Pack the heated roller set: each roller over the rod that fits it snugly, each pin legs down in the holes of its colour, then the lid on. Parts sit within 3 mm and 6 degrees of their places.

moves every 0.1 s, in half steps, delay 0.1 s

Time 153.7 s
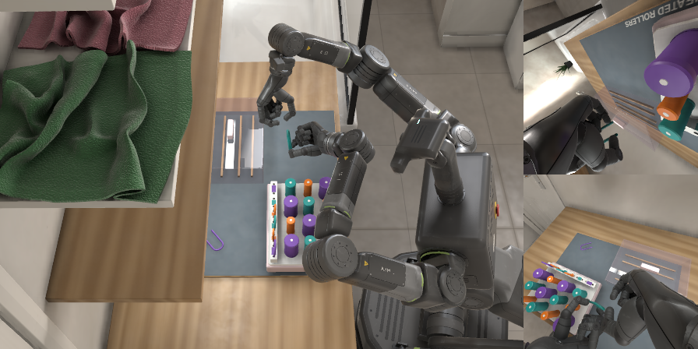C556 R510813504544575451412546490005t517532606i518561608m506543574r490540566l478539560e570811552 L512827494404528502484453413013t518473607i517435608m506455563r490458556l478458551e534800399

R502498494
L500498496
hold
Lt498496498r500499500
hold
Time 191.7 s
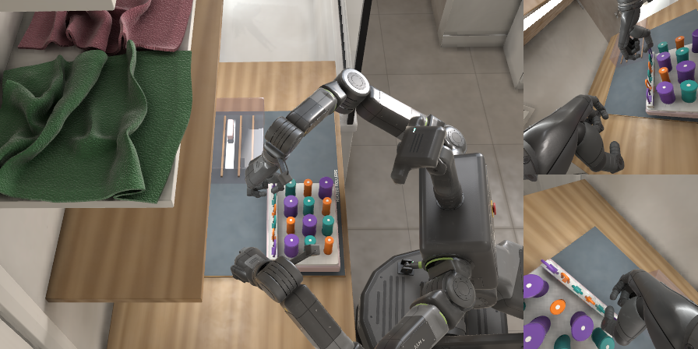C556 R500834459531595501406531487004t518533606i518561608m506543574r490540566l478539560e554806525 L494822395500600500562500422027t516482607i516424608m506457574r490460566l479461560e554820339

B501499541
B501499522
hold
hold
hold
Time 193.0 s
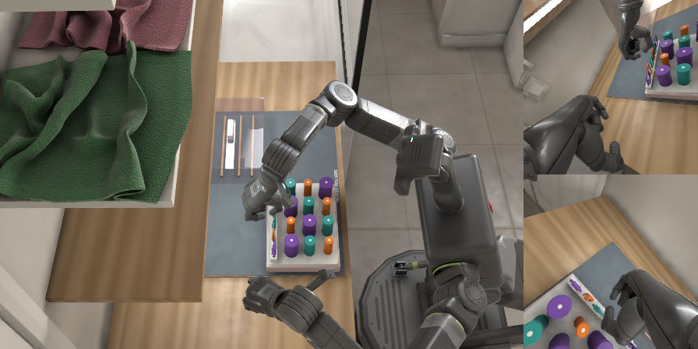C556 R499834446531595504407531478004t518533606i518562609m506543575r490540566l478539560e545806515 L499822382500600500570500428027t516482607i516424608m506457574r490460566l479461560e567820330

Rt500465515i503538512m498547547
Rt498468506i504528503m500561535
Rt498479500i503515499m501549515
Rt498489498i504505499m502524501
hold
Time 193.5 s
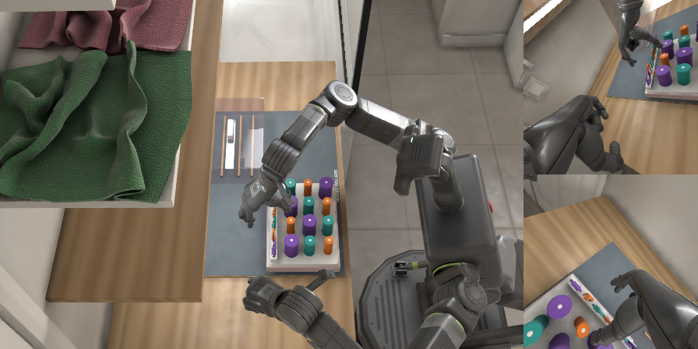C556 R499834446531595504407531478096t516491624i520603625m505602626r490540566l478539560e545806515 L499822382500600500570500428027t516482607i516424608m506457574r490460566l479461560e567820330

hold
R497498518499502502500t499501500i501500500m500499500
R491496535500502504500t500502501i501497501m500497500
R485496552500504506500t500504501i500497501m500496500
R484496560500506506500t500509502i500495501m500494500r500500498l501500499
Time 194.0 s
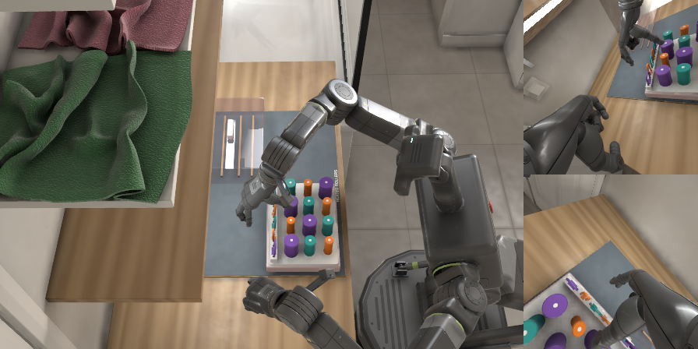C556 R498834449530595504407530479096t515489624i523603625m506605625r490540566l478539560e545806517 L499822381500600500570500428027t516482607i516424608m506457574r490460566l479461560e567820330

R482496564499506508500t500505500i500498499m500496500r500500501l501500500
R482496564499504508500t500504500i500499499m500495500r500500501
R480496563500504506500i500498499m500496500r500500501
R480496563500506506500t500503499i500495500m500495500
R481496561502506507500t500501499i500495500m500495500
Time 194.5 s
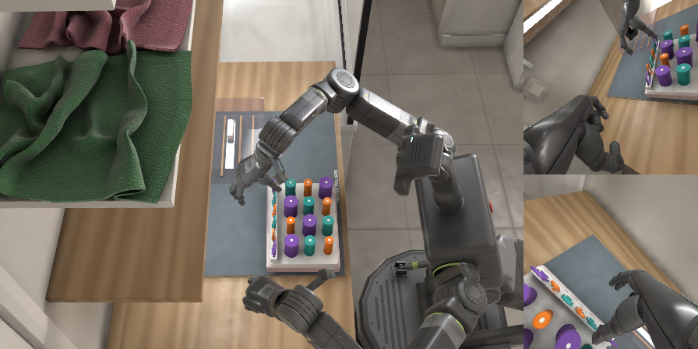C556 R492834466523597502404523483084t515497625i523597625m506596625r490540566l479539559e548808531 L499822382500600500570500428027t516482607i516424608m506457574r490460566l479461560e567820330

R482496564501506509500t500504500i500495500m500495500
R482496564499506508500t500505500i500495500m500495500
R482496564499506508500i500495500m500495500
R480496563500506506500t500504500i500495500m500495500
R483496562502506507500t500505500i500495500m500495500
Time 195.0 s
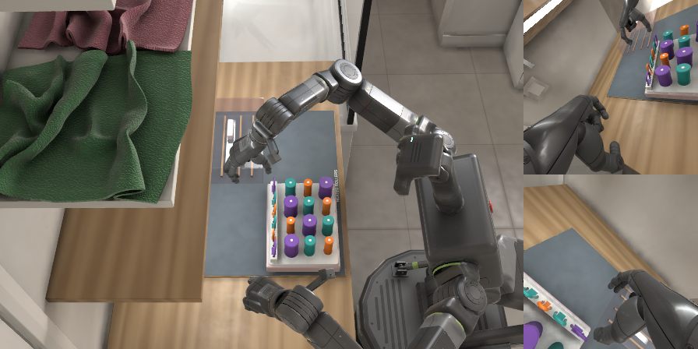C556 R487833479517598501402517488072t515503624i523589625m506590625r490540566l479539559e550810539 L499822382500600500570500428027t516482607i516424608m506457574r490460566l479461560e567820330

R483496562502504507500i500495500m500495500
R483496562499504508500t500504500i500495500m500495500
R480496563499506508500t500504500i500495500m500495500
R480496563499506508500t500504500i500495500m500495500
R481496561502506507500t500504500i500495500m500495500e515506523
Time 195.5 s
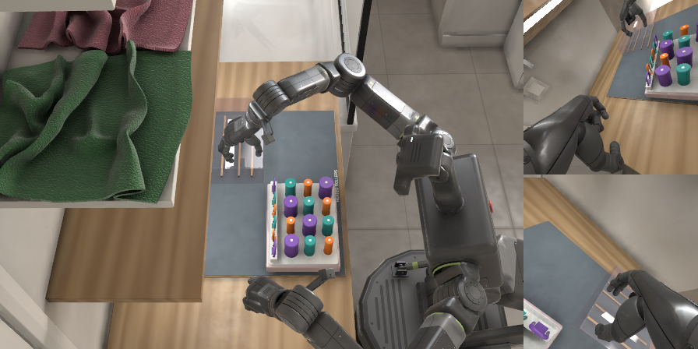C556 R481833497511599501401511493057t515509624i523581625m506581625r490540566l479539559e554813548 L499822382500600500570500428027t516482607i516424608m506457574r490460566l479461560e567820330

R484496560499506508500t500507500i500495500m500495500e513504522
R483494562499506508500t500504500i500495500m500495500e513508522
R482496564499506508500t500506500i500495500m500495500e513510522
R481498561502504507500i500495500m500495500
R482496559502504507500t500504500i500495500m500495500
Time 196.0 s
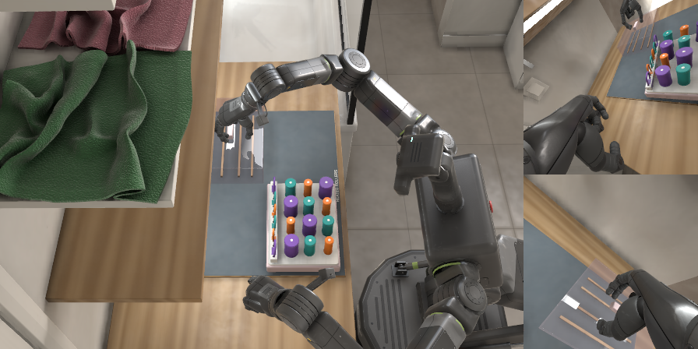C556 R475832512504600500400504498042t515516624i523573625m506573625r490540566l479539559e558815554 L499822382500600500570500428027t516482607i516424608m506457574r490460566l479461560e567820330

R485496552500504506500t500504500
R489496541500504506500t500505500
R494496521t500505500
R499496508i500498500m500498500
Rt500508498i500496499m500496499r500500498l500500498
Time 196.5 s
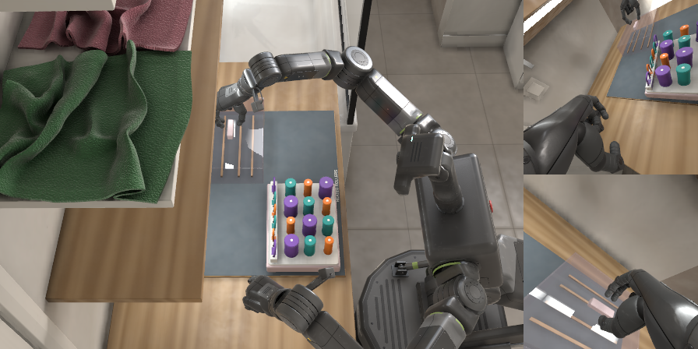C556 R472832522500600500400500501032t516523625i523569625m506569625r490540566l479539559e560816556 L499822382500600500570500428027t516482607i516424608m506457574r490460566l479461560e567820330

Rt499501500i501500500m500501500r500501500l500499500
Rm500502500r500500501
Rr500500501l500500501
Rt500499500i500501500
R503498499
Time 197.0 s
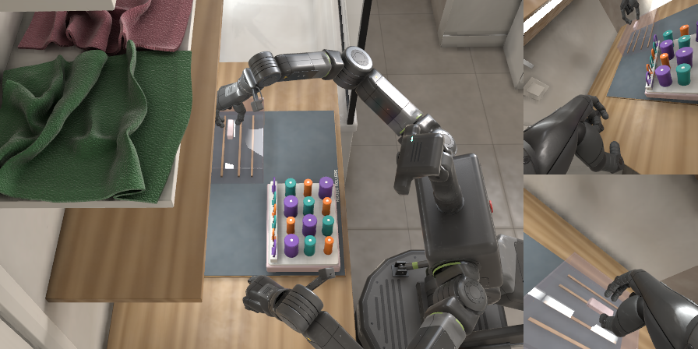C556 R472832522500600500400500501030t515524624i524569625m506570625r490540566l479539559e560816556 L499822382500600500570500428027t516482607i516424608m506457574r490460566l479461560e567820330

hold
R503498499
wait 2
R502512501
R502526501500502500500
R502536501
R502530501
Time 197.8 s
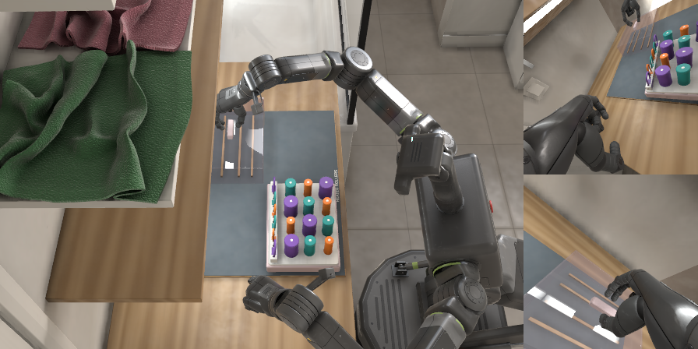C556 R472836522500600500400500501030t515524624i524569625m506570625r490540566l479539559e560817557 L499822382500600500570500428027t516482607i516424608m506457574r490460566l479461560e567820330

R502518501
hold
hold
Rt500502500i500498500m500498500
Rt500505500i500496500m500496500
Ri500496500m500496500
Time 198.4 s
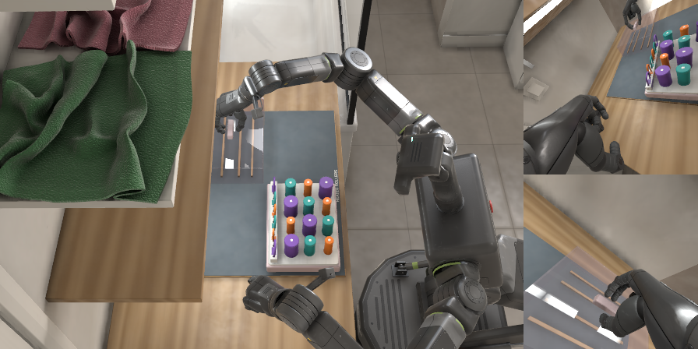C556 R472839522500600500400500502028t515525624i524568625m506569625r490540566l479539559e560819558 L499822382500600500570500428027t516482607i516424608m506457574r490460566l479461560e567820330

Rt500504500i500496500m500496500
Rt500504500i500496500m500496500
Ri500496500m500496500
Rt500503500i500495500m500496500
Rt500504500i500495500m500496500
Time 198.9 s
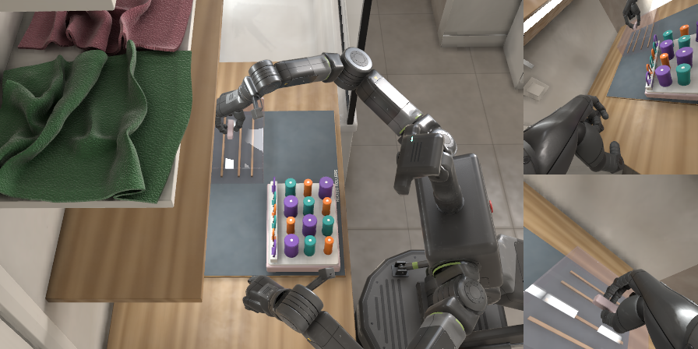C556 R472839522500600500400500502015t515532624i524561625m506562625r490540566l479539559e560819558 L499822382500600500570500428027t516482607i516424608m506457574r490460566l479461560e567820330

Rt500504500i499500500m500495500
Rt500504499i499498499m500499499
Rt501512496i499494498m500496498r500500497l500500498
Rt502519493i499490497m500492496
R502494501t502520492i498490496m500491495r500500497l501500497
R502476501t502520492i498489496m499490495r500500497
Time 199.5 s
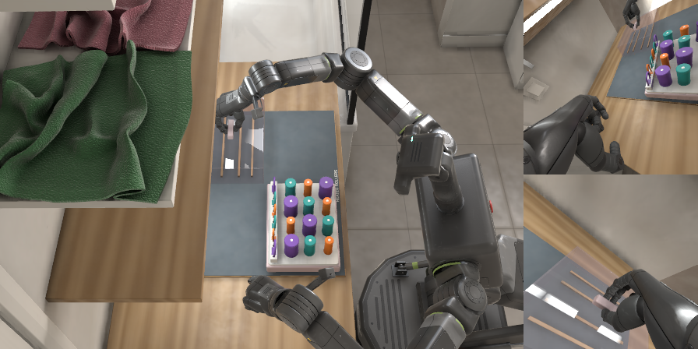C556 R472839522500600500400500502011t515534624i524560625m506560625r490540564l478539558e560819558 L499822382500600500570500428027t516482607i516424608m506457574r490460566l479461560e567820330

R503454499t502520493m499490496r500500497l501501498
R503424499r500500497l501501498
R503402497r500500497l500500498
R506396496l500500498
R509402493r500501497l500500498
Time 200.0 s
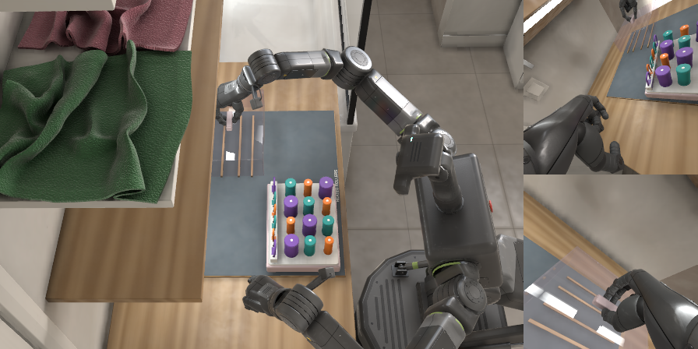C556 R472827522500600500400500502011t515534624i524560625m506560625r490540560l479540555e559814554 L499822382500600500570500428027t516482607i516424608m506457574r490460566l479461560e567820330

R515418484
R521430474l500501498
R530446460
R538460450r499501499
R547478439
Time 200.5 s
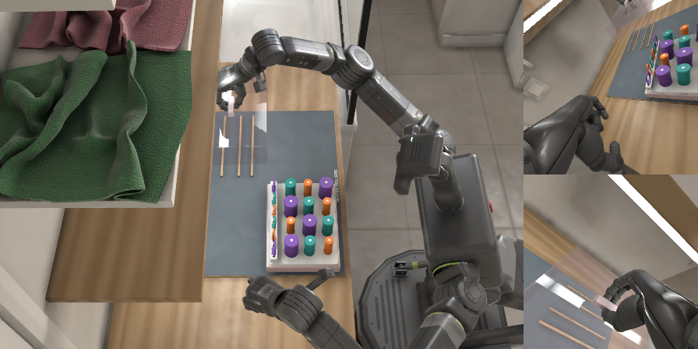C556 R475808516500600500400500502011t515534624i524560625m506560625r490541557l479541552e558803545 L499822382500600500570500428027t516482607i516424608m506457574r490460566l479461560e567820330

R552490430
R557498423r500501499l500501499e509488499
R558500421e508486495
R560502420
R561502418
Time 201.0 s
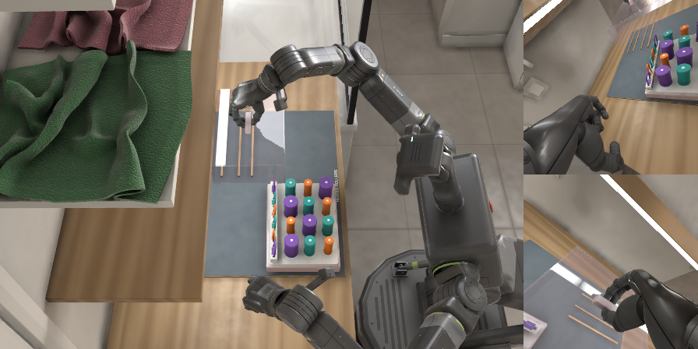C556 R488806499500600500400500502011t515534624i524560625m506560625r490542556l478542551e561800545 L499822382500600500570500428027t516482607i516424608m506457574r490460566l479461560e567820330

R559502418
R558502419
R560502420
R560502420
R561502418
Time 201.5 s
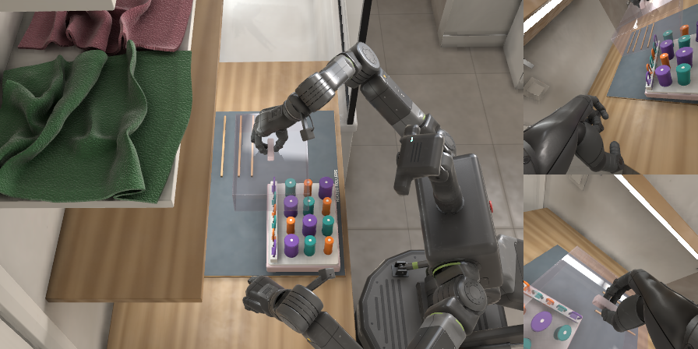C556 R504807476500600500400500502011t515534624i524560625m506560625r490542556l478542551e560795538 L499822382500600500570500428027t516482607i516424608m506457574r490460566l479461560e567820330

R559502422
R559502422e500476455
R556502425e501476453
R544500440e500480460
R533498457e499488470
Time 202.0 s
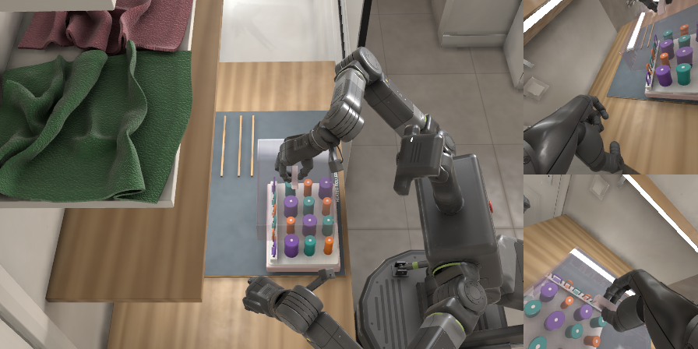C556 R518809456500600500400500502011t515534624i524560625m506560625r490542556l478542551e560789527 L499822381500600500570500428027t516482607i516424608m506457574r490460566l479461560e567820330

R519498479e500494483
R508498495
hold
hold
hold
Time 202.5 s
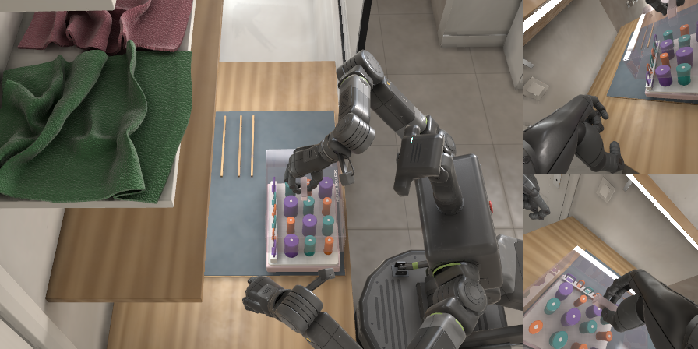C556 R521809452500600500400500502011t515534624i524560625m506560625r490542556l478542551e560788525 L499822382500600500570500428027t516482607i516424608m506457574r490460566l479461560e567820330

hold
hold
R502496505
hold
hold
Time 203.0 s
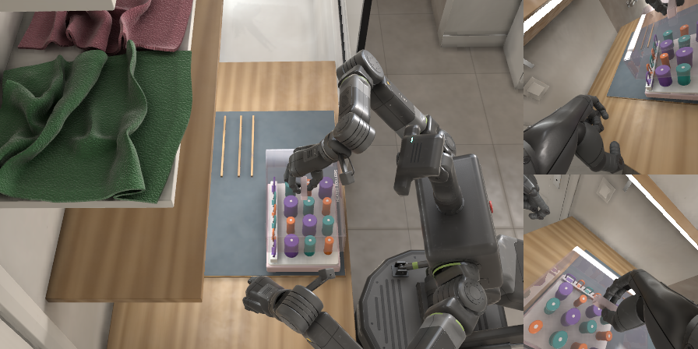C556 R521809452500600500400500502011t515534624i524560625m506560625r490542556l478542551e560788525 L499822382500600500570500428027t516482607i516424608m506457574r490460566l479461560e567820330

hold
R502510501
R502526501501500503500
R502540501
R502544501
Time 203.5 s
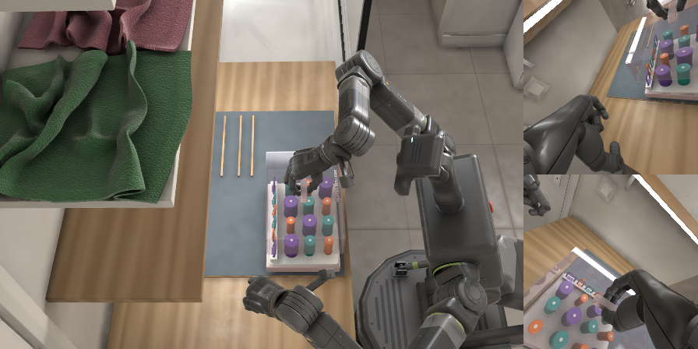C556 R521814452499600501400499501011t515534624i524560625m506560625r490542556l478542551e559790526 L499822382500600500570500428027t516482607i516424608m506457574r490460566l479461560e567820330

R503548503
R503550503
R503546503i498490497m499489495r500501500
R502540501
R502528501
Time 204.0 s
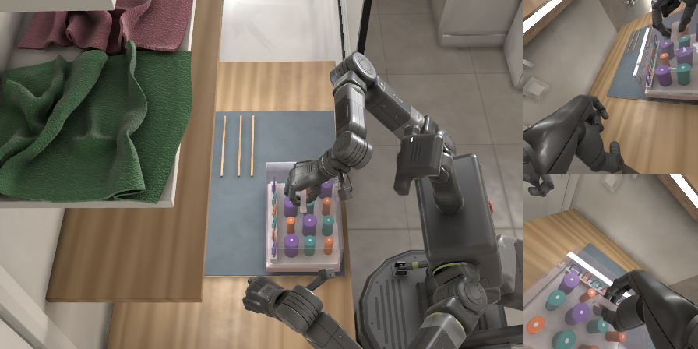C556 R521826452499600501400499502011t515534624i524560625m506560625r490543556l478542551e557794529 L499822382500600500570500428027t516482607i516424608m506457574r490460566l479461560e567820330

R501520503
R503514503
R503510503
R504506501
hold
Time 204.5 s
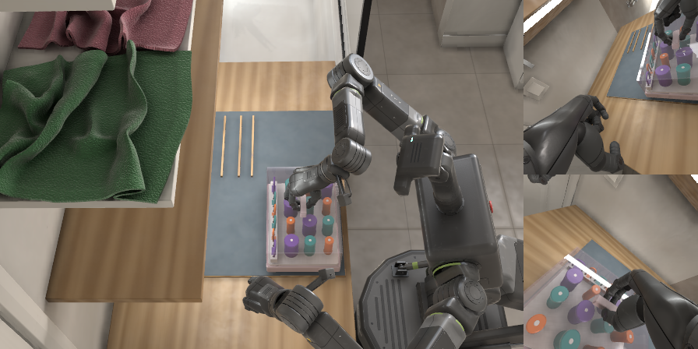C556 R521831452499600501400499502011t515534624i524559625m506560625r490543556l478542551e555796530 L499822382500600500570500428027t516482607i516424608m506457574r490460566l479461560e567820330

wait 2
Rt501510497i499495499m500495498
Rt501500500i500499500m500499500
Rt500499500i500501500m500501500
Rt500499500i500502500m500502500
Rt500499500i500502500
Rt500498500i500503500m500503500
Rt500493500i500506500m500506500r500498503l500499503
R501500503t500494500r500497504
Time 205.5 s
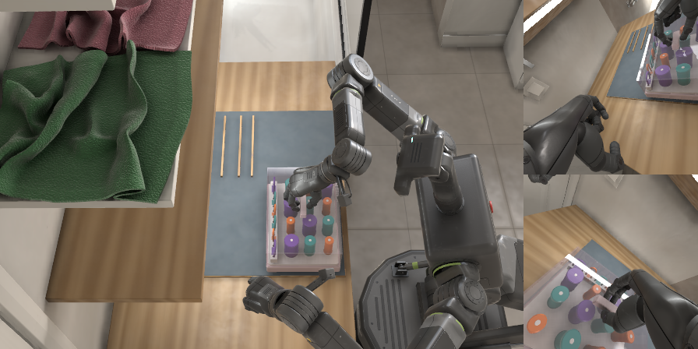C556 R521831452499600501400499502020t515529624i524564626m506564626r490543556l478542551e555796529 L499822382500600500570500428027t516482607i516424608m506457574r490460566l479461560e567820330

Rr500498506l501498506
Rl500499504
Rl500500503
Rr500500502l500500502
R501488503r500500502
R501470503r500500502
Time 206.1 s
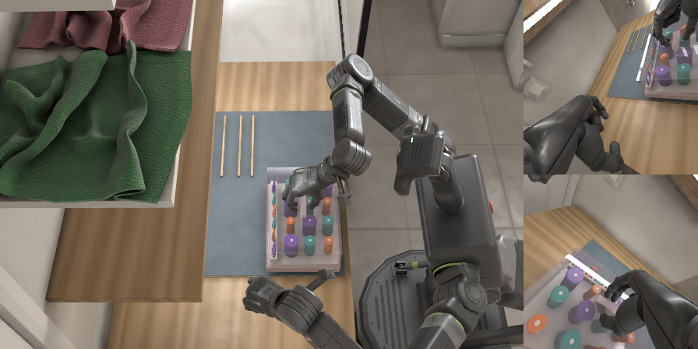C556 R521831452499600501400499502028t515525624i524568626m506568626r490541563l478540557e555796529 L499822382500600500570500428027t516482607i516424608m506457574r490460566l479461560e567820330

R505450508t500499500i500501500m500501500r500500502l501500501
R510438523r500500502
R519434546t500497500i500503500m500504500e530480528
R526438567l500499501e537486548
R530446580t500496500i500504500m500504500
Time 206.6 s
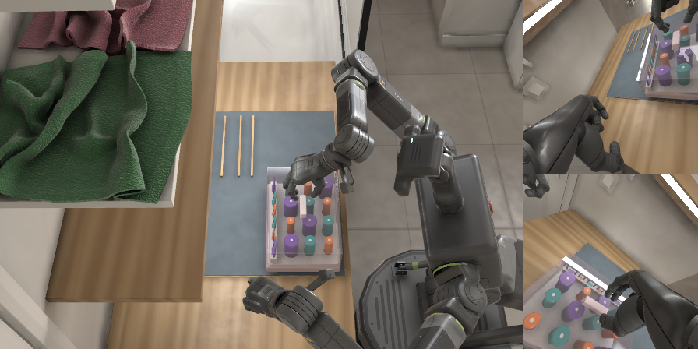C556 R523820456499600501400499502030t515524624i524569626m506569626r490540566l479540559e559793532 L499822381500600500570500428027t516482607i516424608m506457574r490460566l479461560e567820330

R528454579
R524462567t500497500i500503500m500502500
R518472548
R514482526i500501499
R506492513
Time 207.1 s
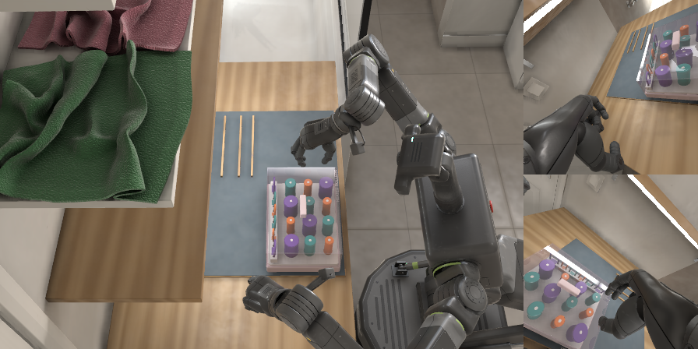C556 R529809474499600500400499501039t515520624i524574626m506574626r490540566l479539559e567793545 L499822382500600500570500428027t516482607i516424608m506457574r490460566l479461560e567820330

hold
hold
R502498501
hold
hold
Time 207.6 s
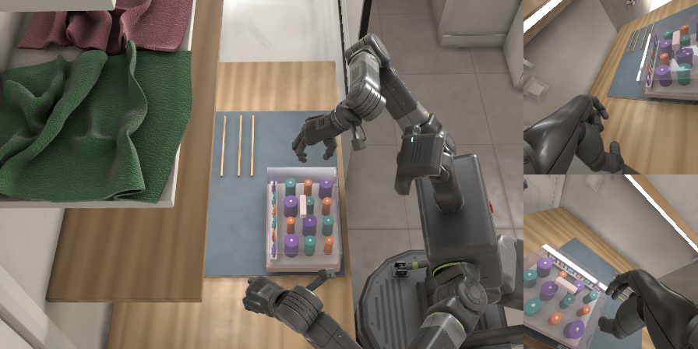C556 R529809474499600501400499501040t515519624i524574625m506574626r490540566l479539559e567793545 L499822382500600500570500428027t516482607i516424608m506457574r490460566l479461560e567820330

hold
hold
hold
hold
hold
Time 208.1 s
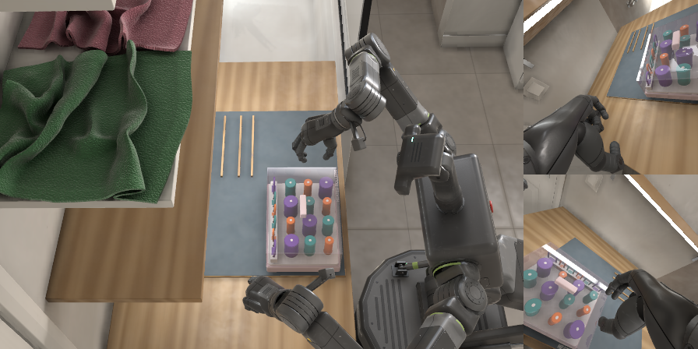C556 R529809474499600501400499502040t515519624i524574625m506574626r490540566l479539559e567793545 L499822382500600500570500428027t516482607i516424608m506457574r490460566l479461560e567820330

done
